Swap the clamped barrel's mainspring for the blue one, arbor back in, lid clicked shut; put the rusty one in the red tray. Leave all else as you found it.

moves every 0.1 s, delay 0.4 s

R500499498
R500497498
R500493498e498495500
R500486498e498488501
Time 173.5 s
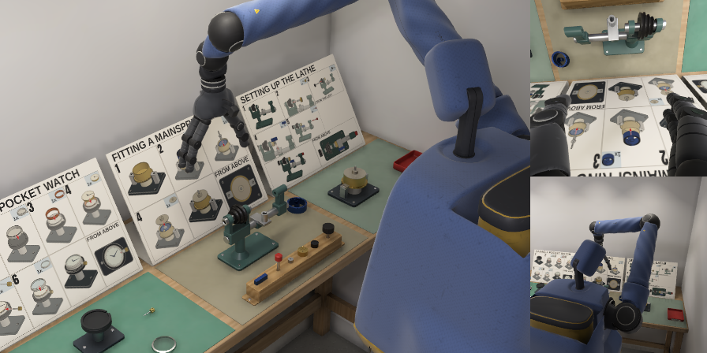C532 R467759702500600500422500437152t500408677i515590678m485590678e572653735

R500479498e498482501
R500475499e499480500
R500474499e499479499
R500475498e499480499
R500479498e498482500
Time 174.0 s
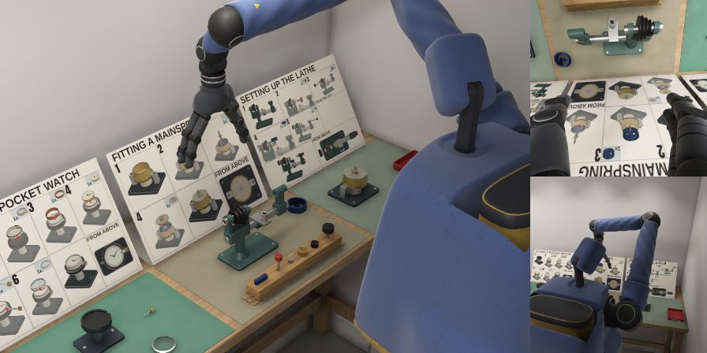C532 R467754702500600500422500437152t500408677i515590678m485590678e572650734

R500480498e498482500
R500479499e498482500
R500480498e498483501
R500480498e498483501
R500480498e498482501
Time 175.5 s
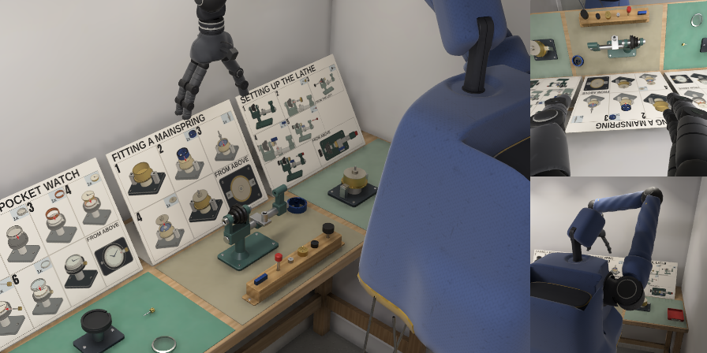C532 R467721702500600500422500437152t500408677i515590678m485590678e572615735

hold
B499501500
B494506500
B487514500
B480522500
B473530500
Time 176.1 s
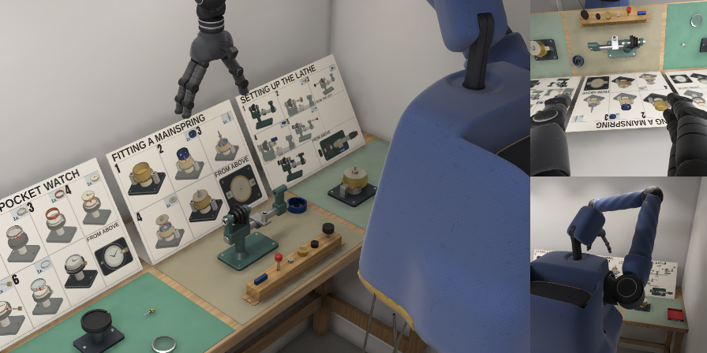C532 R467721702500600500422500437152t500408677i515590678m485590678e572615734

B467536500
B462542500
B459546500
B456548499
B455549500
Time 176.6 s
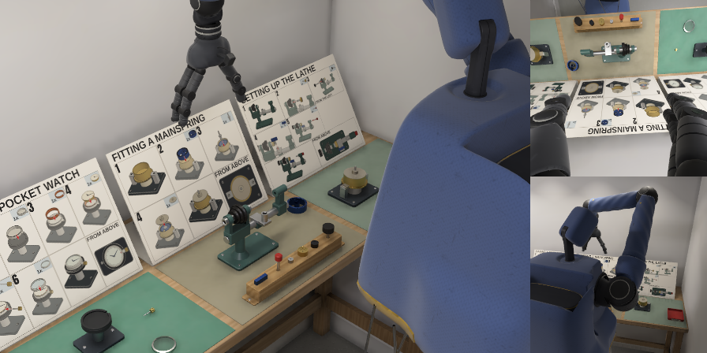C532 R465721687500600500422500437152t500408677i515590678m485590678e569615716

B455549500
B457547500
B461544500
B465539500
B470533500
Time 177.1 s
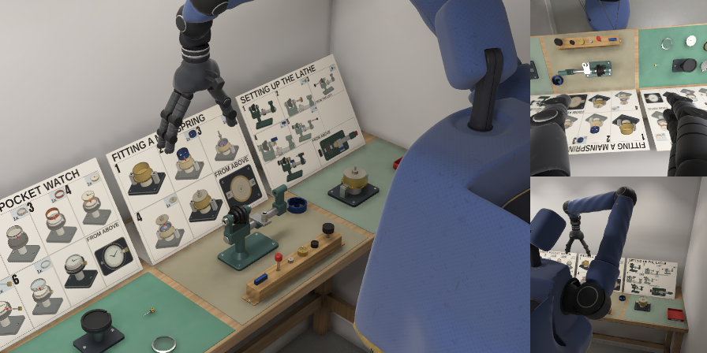C532 R460721653500600500422500437152t500408677i515590678m485590678e565615682

B477525500
B484518500
B492509500
hold
hold
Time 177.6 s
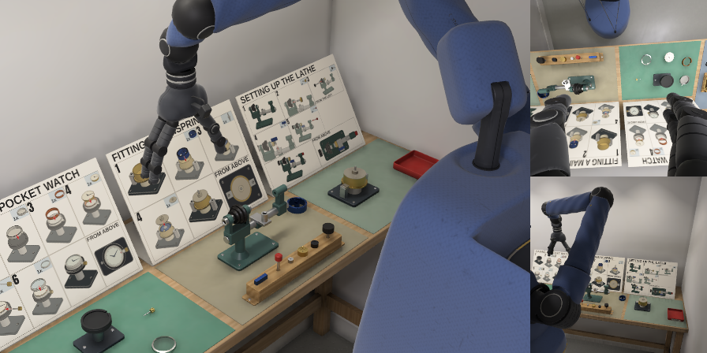C532 R455721625500600500422500437152t500408677i515590678m485590678e560615657

hold
hold
hold
hold
hold
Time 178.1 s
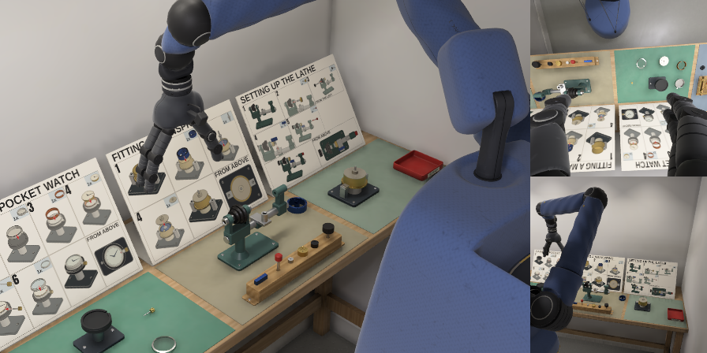C532 R455722622500600500422500437152t500408677i515590678m485590678e560615653

hold
R503501502500499500500t500505500i500495500m500495500
R507502506500497500500t500512500i500488500m500488500
R512505512500495500500t500511500i500489500m500489500
R517508518500492500500t500510499i500490499m500490499
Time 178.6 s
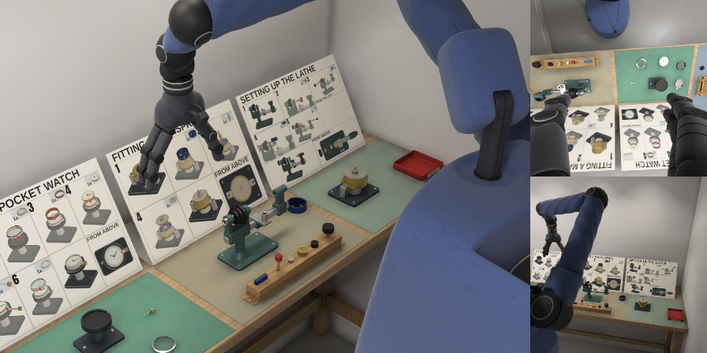C532 R455721621500600500422500437152t500408677i515590678m485590678e560615653

R524511525500488500500t500507499i500490499m500490499
R528513531500485500500t500506500i500489500m500489500e527502520
R529514532500483500500t500506500i500488500m500488500e527501518
R527513530500482500500t500507500i500488500m500488500e526502517
R526513528501482500500t500508500i500488500m500488500e524503515
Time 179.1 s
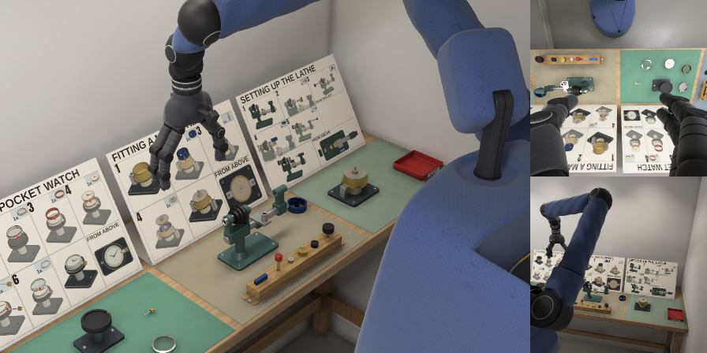C532 R462725628500600500429500430130t500423677i515575678m485575678e568616661

R525512527501482500500t500508500i500488500m500488500e523503514
R524511526500482500500t500508500i500488500m500488500e522503513
R523510525500482500500t500509500i500488500m500488500
R522510524501482500500t500509500i500488500m500488500
R521510523501482500500t500510500i500488500m500488500
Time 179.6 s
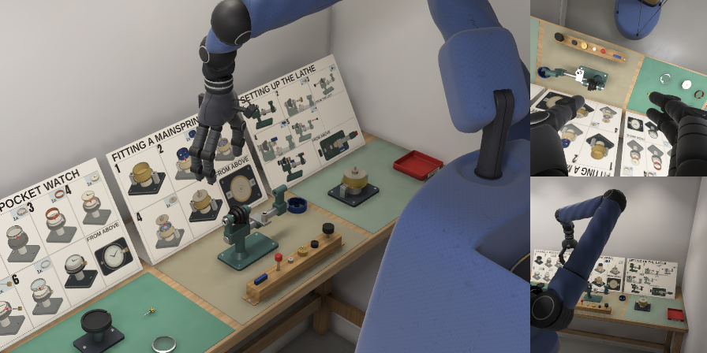C532 R475732644499600500453499412104t500432677i515558678m485558678e580617668

R520510523500482499500t500510500i500495500m500495500e517502507
R520509522500482499500t500512500i500495500m500495500e517501506
R520509521501482500500t500512500e517502507
R520509521501482500500t500502500e518503508
R520509521500482500500t500508498i500492498m500492498e517503507
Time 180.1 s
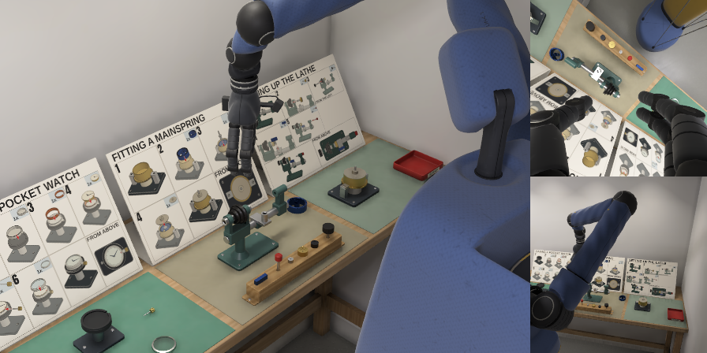C532 R489739660499600500489500401068t500448677i515539678m485539678e595618675

R519509521500482500500t500502500i500499500m500499500e518511513
R519509521501482500500t500510498i500495499m500495499e519518518
R519509521501482500500t500501501i500504501m500504501e518517516
R519509521500482500500e519520517
R519508520500482500500t500498501e519520516
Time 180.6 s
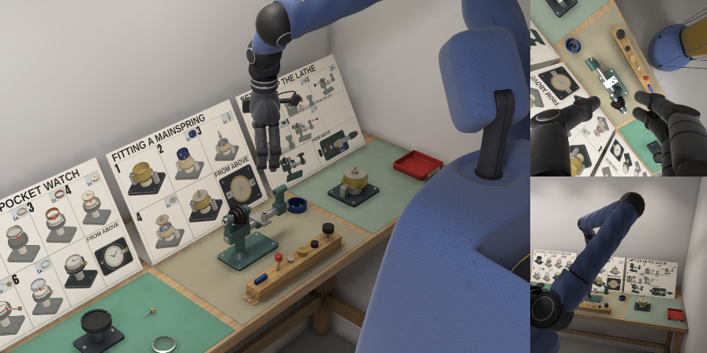C532 R499744672500600499520499402053t500459676i515534678m485534678e603618677

R518508520501482500500
R518509520501482500500e517515512
R519509520501482500500e519521515
R519509521501482500500
R519509521500482500500
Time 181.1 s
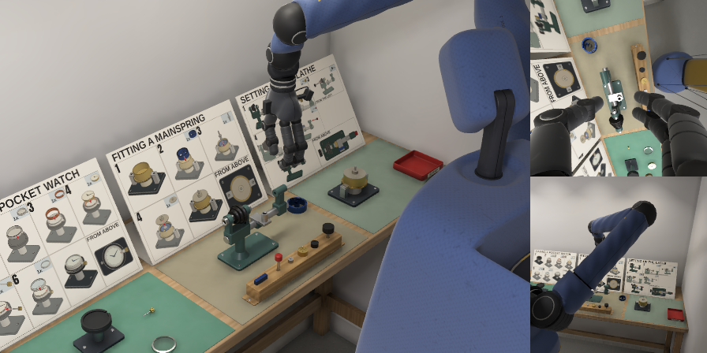C532 R510750685499600499555500416050t500463677i515535678m485535678e616628686

R519508520500482500500
R519508520501482500500e517517510
R519509521501482500500e518521512
R520510522501482500500
R521510523501482500500
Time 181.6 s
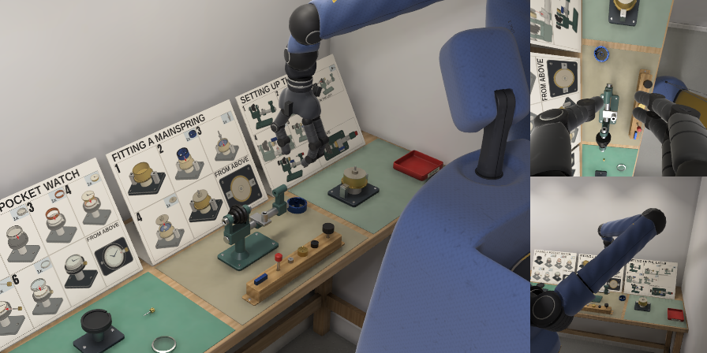C532 R521756697499600499580500440050t500463677i515535678m485535678e626634691

R520509522501482500500
R521509523500482499500e516515506
R522509524500482499500e518522509
R522511525501482500500e518518507
R523512526501482500500e515511504
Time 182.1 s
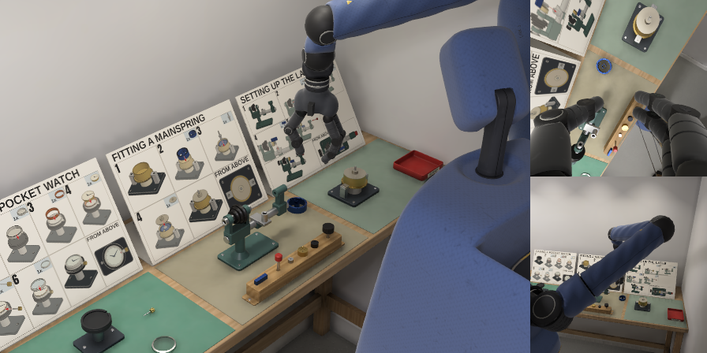C532 R532762710499600500596501471050t500463677i515535678m485535678e636641695

R524513526501482500500e515511503
R525514528501482500500e518523507
R526517529501482500500e517526508
R527521530500483500500e515522506
R525523528501484500500e515527507
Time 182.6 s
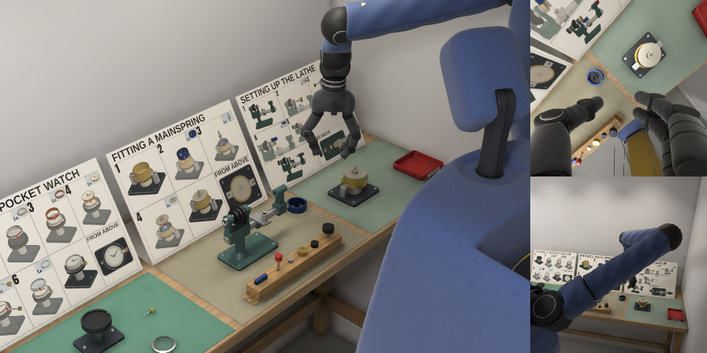C532 R544768725500600499600500505050t500463677i515535678m485535678e645648697

R520523522501487500500e512527507
R514521515501490500500
R507516507501494500500
R503510501501497500500
R501505499
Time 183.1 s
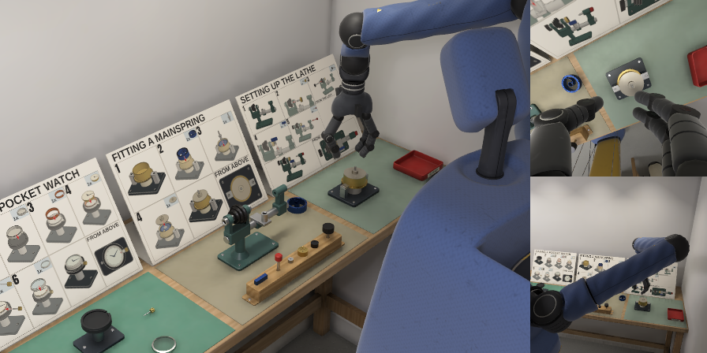C532 R558780741500600499593500536050t500463677i515535678m485535678e654661700

hold
hold
R500498498
hold
hold
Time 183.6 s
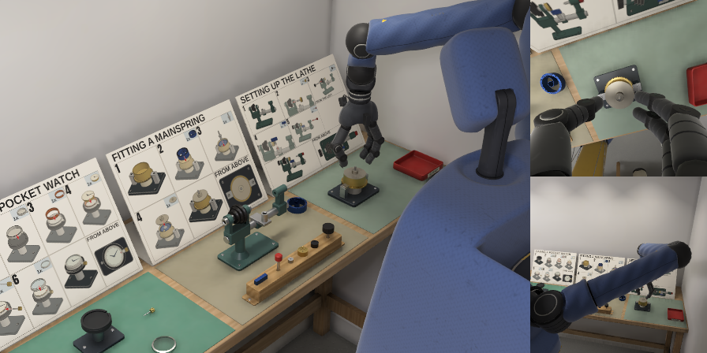C532 R561787744500600500590500544050t500463677i515535678m485535678e655664701

hold
hold
R499497498
R499496497
R499497497500499500500
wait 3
R501501498
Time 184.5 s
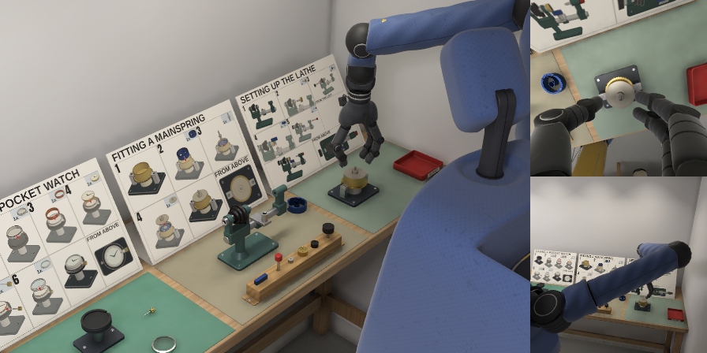C532 R561786744500600500590500544050t500463677i515535678m485535678e655664701

R502504498
R502508498e502514504
R502512498e505521505
R502515498e502520505
R501515499
R500512499
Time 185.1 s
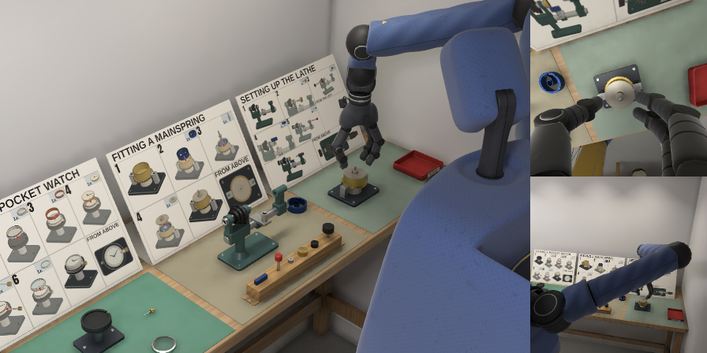C532 R562789744500600500590500544050t500463677i515535678m485535678e656666702

R500508498
hold
Ri500499500
hold
Rt500499501
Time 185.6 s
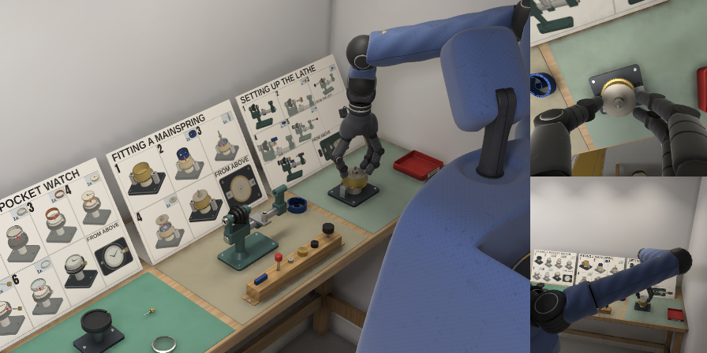C532 R562796744500600500590500544050t500464676i515536678m485536678e656672703

Ri500498500m500499500
R501498498
R501493499500501500500t500499501
hold
R500497498
Ri500501500
Rt500510499i500492500m500492500
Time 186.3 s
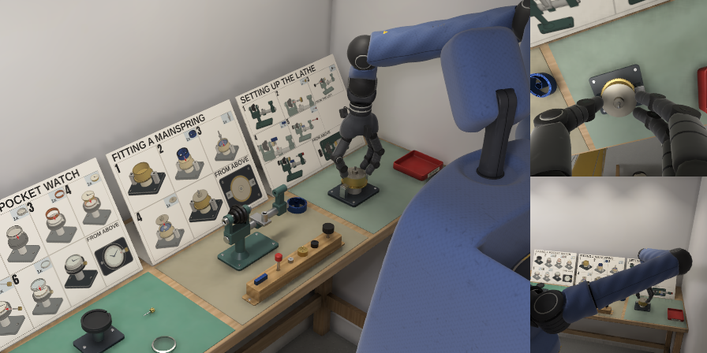C532 R562795744499600500590501544050t500463677i515535678m485535678e657672703

Rt500504499i500498500m500498500
Rt500512497i500491498m500492498
Rt500505500i500499500m500495500
hold
Rt500505499i500495499m500496499
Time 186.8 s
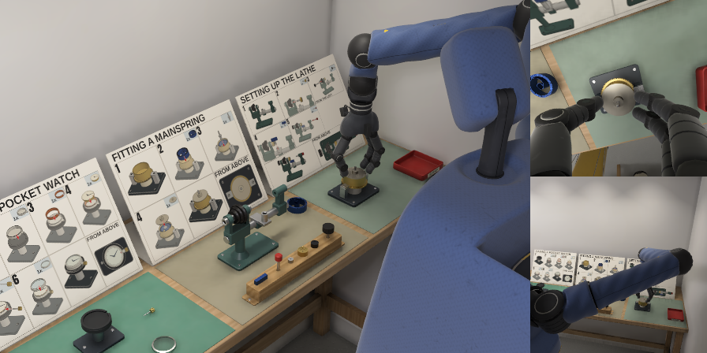C532 R562795744499600500590501544042t500467677i515532678m485532678e657671703

Rt500515494i500487496m500488496
Rt500524490i500480494m500481493
hold
hold
Rm500481494
hold
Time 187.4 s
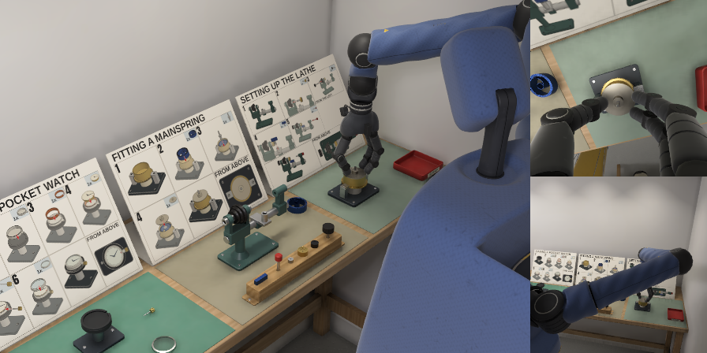C532 R562794744500600500590500543037t500471676i515531678m485530678e657671703

hold
R499498498
R499497498
hold
R500496499
R500495499
hold
R500496498
R500497498
R500496499
R500495499
R499494498
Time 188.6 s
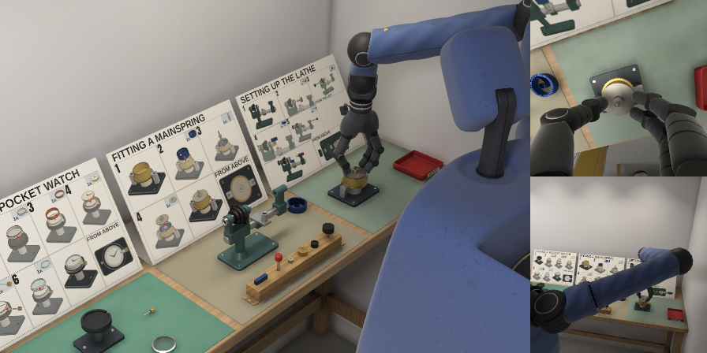C532 R562793744499600500590501544037t500471676i515531678m485530678e657671703

R499495498
hold
hold
R500496499
R500494499t500522491i500482494m500482494
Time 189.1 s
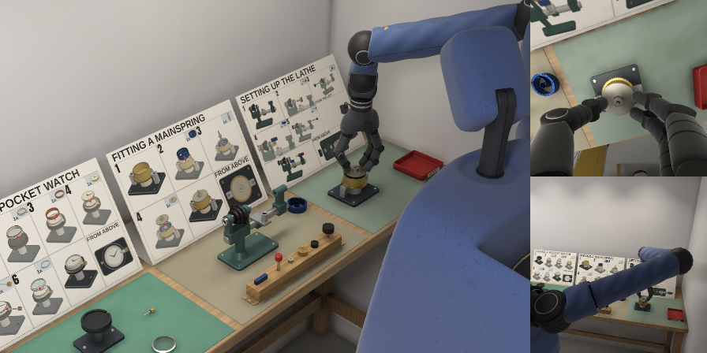C532 R562792744499600500590501544037t500471676i515531678m485530678e657670703

R500491498
R500490498t500521492m500483495
R500489498i500483495
R500489498m500484495
R500488497t500520492
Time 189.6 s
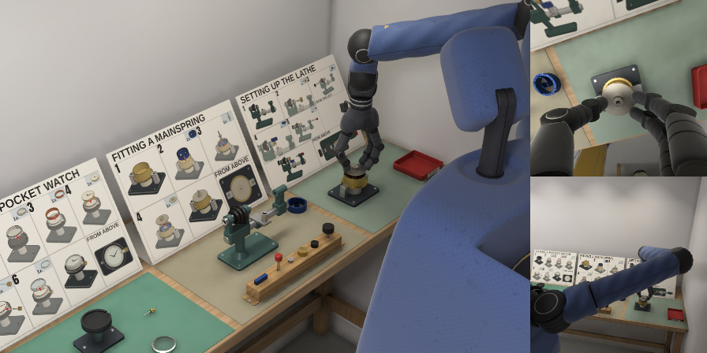C532 R562791744499600500590501544037t500471676i515531678m485530678e658670702

R501487493
R505488484
R509491474e514497496
R512496465e518499495
R513500460
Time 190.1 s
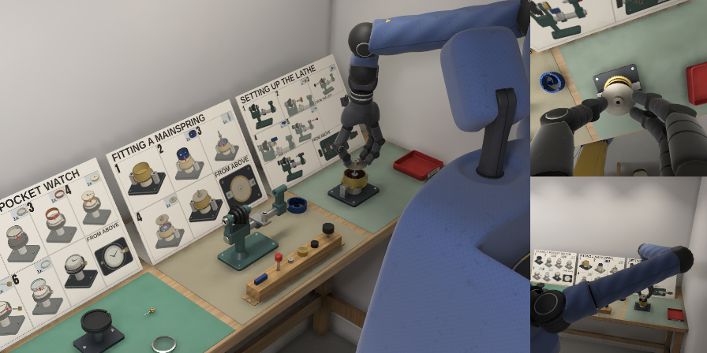C532 R562786743499600500590501544037t500471676i515531678m485530678e659668702

R513510461
R511522466
R507534476
R504541485e498518505
R501538493
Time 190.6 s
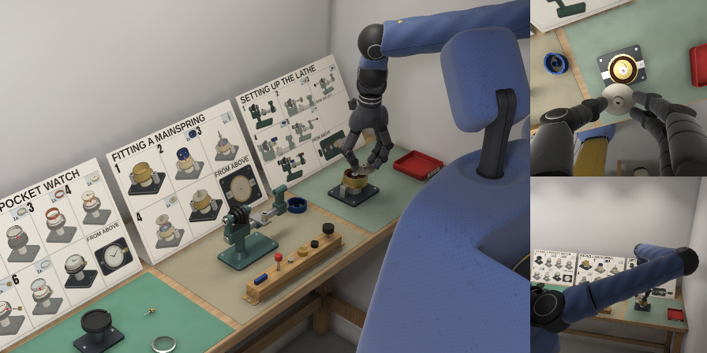C532 R568784727499600501590500544037t500471676i515531678m485530678e670668699

R500532496
R501524498e500521504
R501516498e504523503
R501509498e503518502
R500504498e500509501
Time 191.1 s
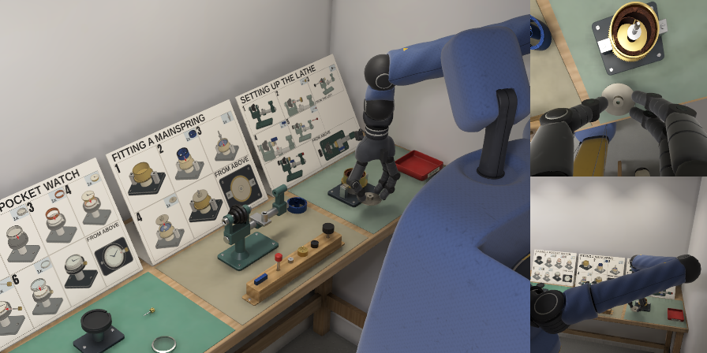C532 R571804719500600500590500544037t500471676i515531678m485530678e669677701

R499501499
hold
hold
hold
R500499499t500517494i500486496m500487496
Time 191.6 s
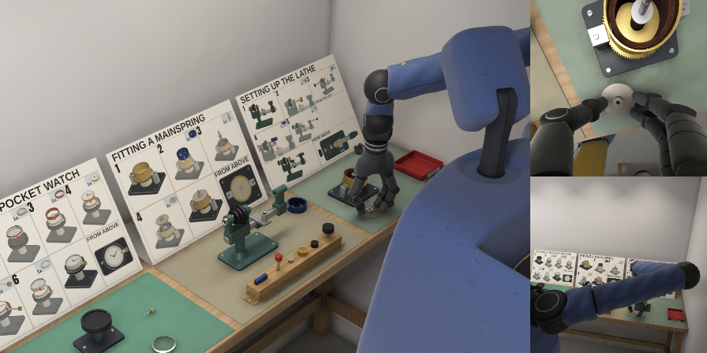C532 R571811719500600500590500544037t500471676i515531678m485530678e669683702

R500498499t500508498i500493498m500494498
Rt500497500i500501500m500502500
R499497499t500493501i500504500m500505500
R499493498t500492501m500506500
R500488498t500503500i500501500m500501500
R500479499500500499500t500512500i500500501m500501500
R500471500500500498500i500500501
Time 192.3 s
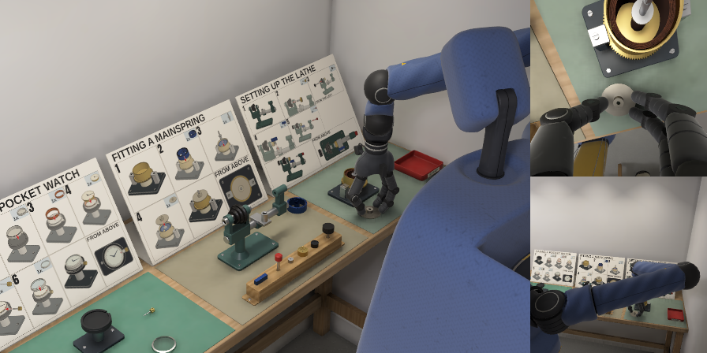C532 R571811719499600500590501544036t500471676i515530678m485529678e670683702

R498462502500500494500t500508500i500499500m500500501e486479500
R496456506499500490500t500503498i500493498m500493499e471471502
R491457514499500487500t500503500i500495499m500497500
R488464522499501486500t500503501i500489500m500490500
R486478530499501486500i500489500m500489500e437478505
